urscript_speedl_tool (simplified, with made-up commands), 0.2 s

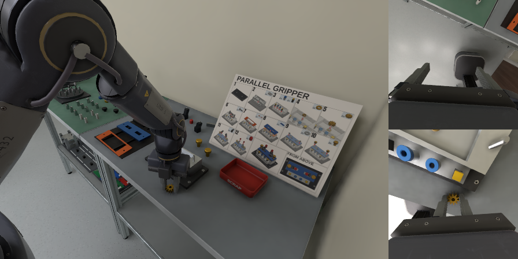R -57 477 424, 0 100 0, 97 0 -22, 27. L -651 264 671, 0 100 0, 91 0 -41, 110. Base. Camera 494, 2 53 85, 100 -4 0

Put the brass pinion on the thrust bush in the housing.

right: speedl(in_tool([0.084, -0.006, -0.197, 0.00, 0.00, -0.10]), a=5)
right: rq_move(254)
left: speedl(in_tool([-0.001, 0.001, -0.001, 0.00, 0.00, 0.00]), a=5)
left: rq_move(0)
set_base([0.000, 0.000, 0.00])
